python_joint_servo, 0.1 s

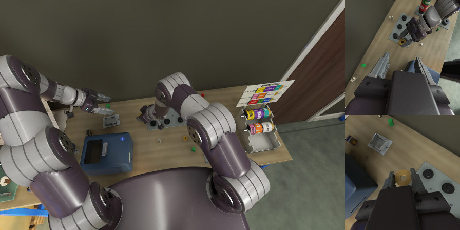R joints -23 60 27 77 -36 -27 14, 535 81 101, 44 48 -75, 74 -68 0, 42. L joints 21 42 9 95 -126 -53 42, 500 208 277, 17 -63 -76, -97 -26 0, 69. Torso joints 893. Base. Camera 12 -9 905, 52 -9 -85, -16 -99 0
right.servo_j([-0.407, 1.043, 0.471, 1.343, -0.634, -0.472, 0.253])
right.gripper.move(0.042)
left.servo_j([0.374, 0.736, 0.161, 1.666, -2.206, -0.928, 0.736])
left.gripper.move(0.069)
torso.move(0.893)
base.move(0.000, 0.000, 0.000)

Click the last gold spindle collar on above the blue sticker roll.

right.servo_j([-0.342, 0.881, 0.550, 1.475, -0.515, -0.501, 0.169])
right.gripper.move(0.030)
left.servo_j([0.375, 0.736, 0.161, 1.666, -2.206, -0.927, 0.736])
